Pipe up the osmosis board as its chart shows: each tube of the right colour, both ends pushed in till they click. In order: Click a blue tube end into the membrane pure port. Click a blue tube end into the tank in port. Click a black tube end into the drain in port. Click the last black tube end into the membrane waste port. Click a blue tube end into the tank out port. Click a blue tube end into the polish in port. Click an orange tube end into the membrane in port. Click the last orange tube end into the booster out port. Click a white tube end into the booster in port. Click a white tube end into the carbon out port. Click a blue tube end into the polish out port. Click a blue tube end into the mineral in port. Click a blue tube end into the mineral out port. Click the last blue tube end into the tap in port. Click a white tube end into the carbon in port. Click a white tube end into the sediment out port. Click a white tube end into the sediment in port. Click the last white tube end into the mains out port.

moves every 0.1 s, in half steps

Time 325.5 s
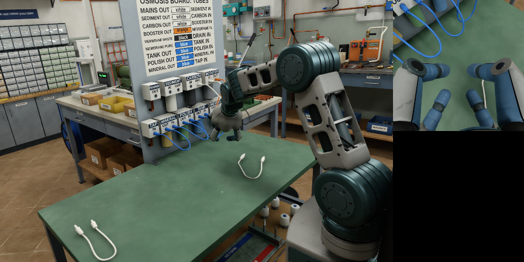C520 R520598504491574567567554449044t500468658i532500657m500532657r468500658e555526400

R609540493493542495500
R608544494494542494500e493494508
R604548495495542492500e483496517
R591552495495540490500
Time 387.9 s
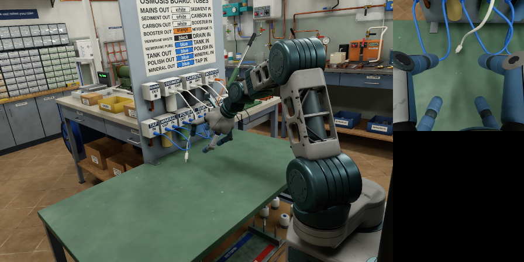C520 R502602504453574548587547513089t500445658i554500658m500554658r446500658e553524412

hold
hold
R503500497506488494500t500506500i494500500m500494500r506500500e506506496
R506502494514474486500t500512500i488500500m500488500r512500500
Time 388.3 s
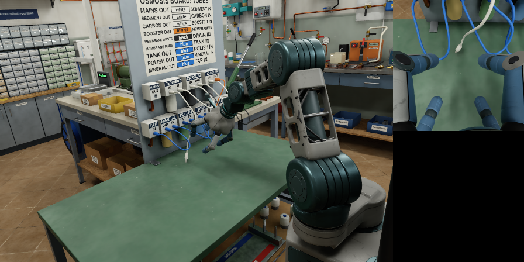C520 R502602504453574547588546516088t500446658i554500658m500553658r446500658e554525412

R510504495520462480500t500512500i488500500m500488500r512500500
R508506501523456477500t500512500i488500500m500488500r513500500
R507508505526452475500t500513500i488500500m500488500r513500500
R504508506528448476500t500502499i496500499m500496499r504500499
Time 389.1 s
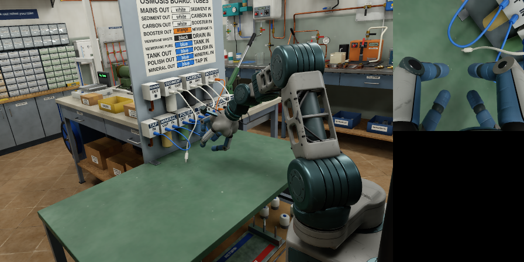C520 R504606505448574542560498580047t500467657i533500656m500533656r468500656e555527417

R499512515532446477500t500501501i499500501m500499501r500500501
R498512512533446480500t500501500i499500500m500499500r501500500
R500512513533448480500t500497501i504500502m500504502r495500502
R496512516533448480500
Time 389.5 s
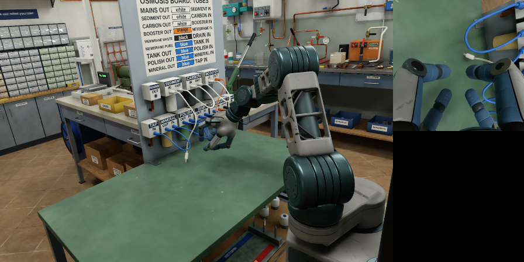C520 R503608508444574538524470593041t500470657i530500656m500530656r471500656e555529423

R496512516535448481500
R496512516536448483500
R494512517536448483500
R494512517536448483500
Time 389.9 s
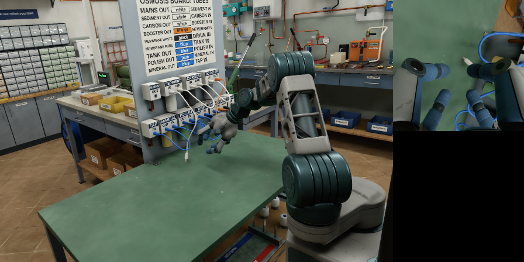C520 R502611511440572534483447583044t500468657i532500657m500532657r468500657e555533429

R492512516538448484500
R491510518538450484500
R491510520540450485500
R486510521539450486500
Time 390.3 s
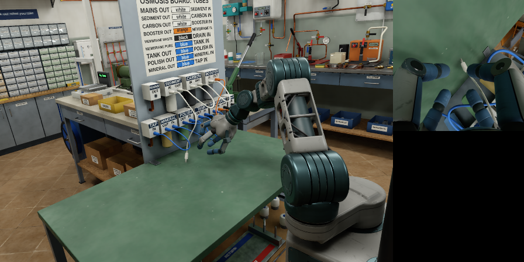C520 R500613515436571531450432553044t500468657i532500657m500532657r468500657e556538435

R484510522538452488500
R484510522538454488500
R484508520533462491500
R485504518526470492500
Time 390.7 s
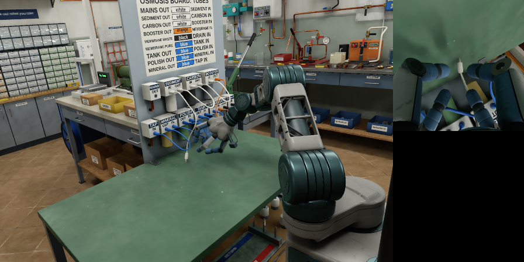C520 R497615520433568528432428514044t500468657i532500657m500532657r468500657e555543441

R490502511514482497500
hold
hold
hold
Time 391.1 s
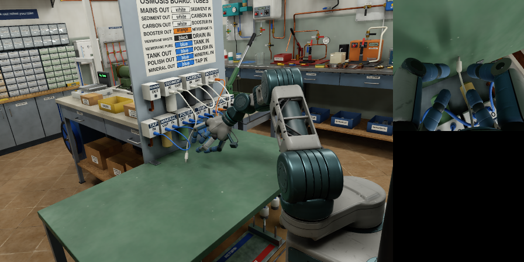C520 R495615521432568527430428504044t500468657i532500657m500532657r468500657e555544444

R489514502502502501500t500504500i496500500m500496500r505500500
R477528505
R468534506t500504500i496500500m500496500r505500500
R469530510502502501500t500499500i499500500m500499500r501500500
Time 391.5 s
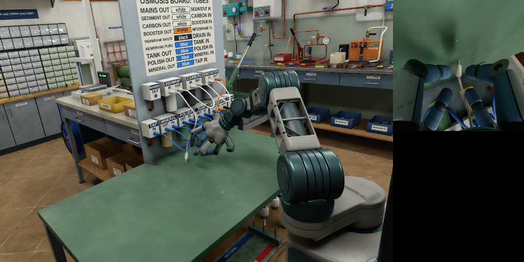C520 R491620522432567528431428504037t500472657i528500657m500528657r473500657e553547445

R469528514504502501500t500503499i495500498m500495498r505500498
R466522518t500503500i498500500m500498500r502500500
R467516522t500503500i496500499m500496499r505500499
R473510522t500502501i498500501m500498501r502500501
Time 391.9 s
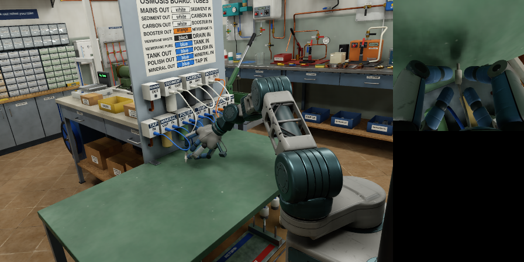C520 R484625525431567529431428503032t500474657i525500656m500525656r476500657e548551449

R481502517t500504501i497500501m500497501r503500501
R492500510r503500501
R498496506t500505500i496500500m500496500r504500500
R499496504t500506500i495500500m500495500r505500500
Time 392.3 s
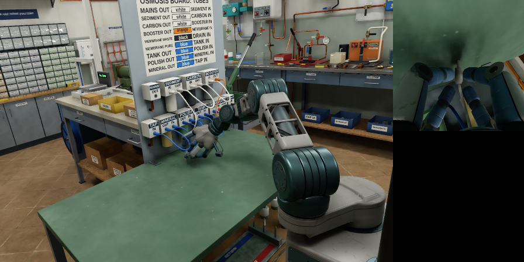C520 R482625528431567529431428503025t500479658i522500657m500522657r479500658e547552451

R497496503t500506500i495500500m500495500r505500500
R499498504t500506500i496500500m500496500r505500500
R499498504t500506500i495500500m500495500r505500500
R499498502t500506500i495500500m500495500r505500500
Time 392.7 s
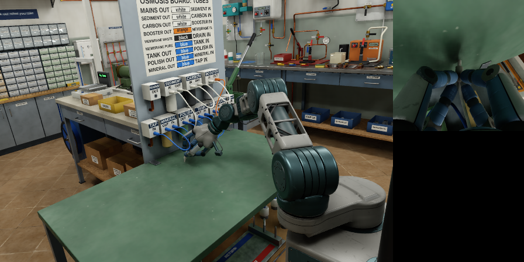C520 R481625529431567529431428503012t500486658i517500657m500517657r485500658e546552451

Rt500506499i495500500m500495500r505500500
R500498500t500506499i495500500m500495500r505500500
Rt500506499i495500500m500494499r506500499
R500498500t500506499i494500500m500493499r507500499
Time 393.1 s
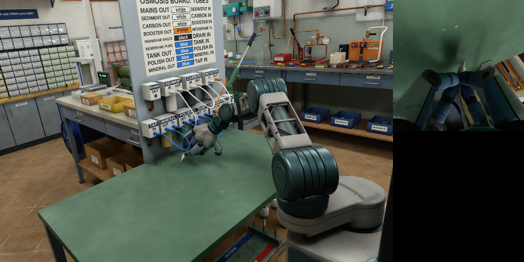C520 R481624529431567529431428503005t500490659i513500658m500514659r487500659e546552451

R501494498t500507499i493500500m500492499r508500499
R503486492t500508498i492500499m500494498r509500498
R502478488i491500498m500496498r511500497
R504470484t500508496i491500496m500490496r510500495
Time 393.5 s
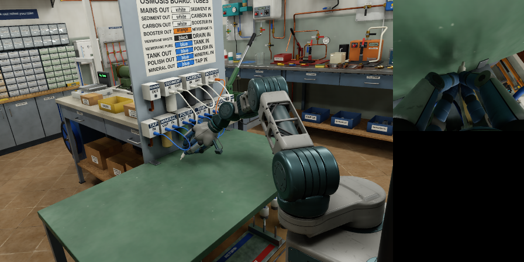C520 R482622527431567529431428503004t500491661i511500661m500514660r488500661e547550450

R504466482t500512494i486500492m500484493r516500492
R505464481i485500492
R502468484
R502476488
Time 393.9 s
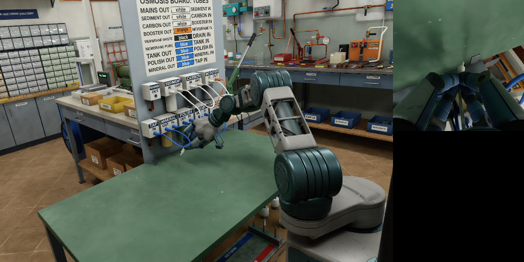C520 R482614524431567530431428503003t500491660i511500660m500513660r488500661e548545445

R502488494i486500493
hold
hold
hold
hold
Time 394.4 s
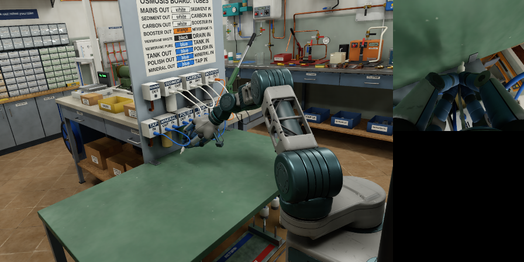C520 R483613523431567529431428503003t500491660i511500660m500513660r488500661e548544444

hold
Rt500511495i488500494m500486494r514500493
hold
hold
Rm500486493
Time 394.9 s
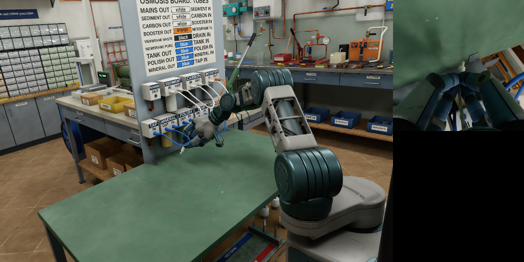C520 R483613523431567529431428503003t500492661i511500660m500513661r488500661e548544444

Ri487500493r515500492
Rt500511494m500485493
Ri486500493
Rr516500492
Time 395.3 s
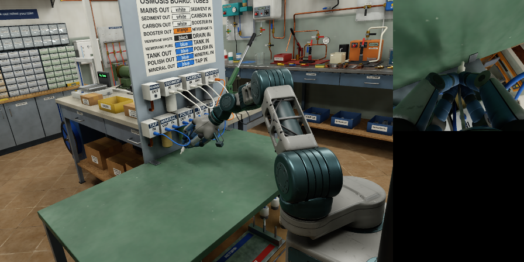C520 R483613523431567529431428503003t500492660i511500660m500513660r488500661e548544444

hold
Rt500512494
hold
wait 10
R512486483500502500500
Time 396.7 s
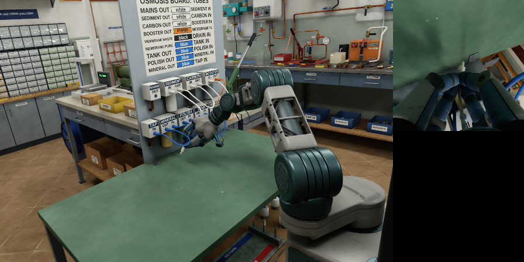C520 R483613523431567529431428503003t500492660i511500660m500513660r488500661e548544444

R528472463498504499500e520478456
R543456439498506499500
R551452425494508500500
R544450426483520505500
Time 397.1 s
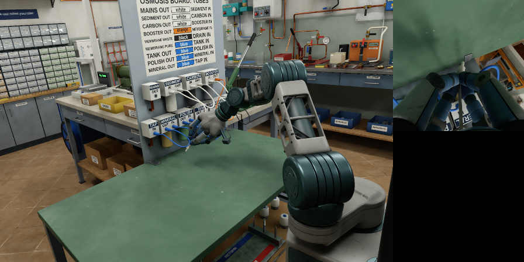C520 R491605512433567531431428507003t500492660i511500660m500513660r488500661e554537431

R533450438471534511500e511436429
R520452452461544514500e499444444
R510456467456548516500
R502458475455550518500
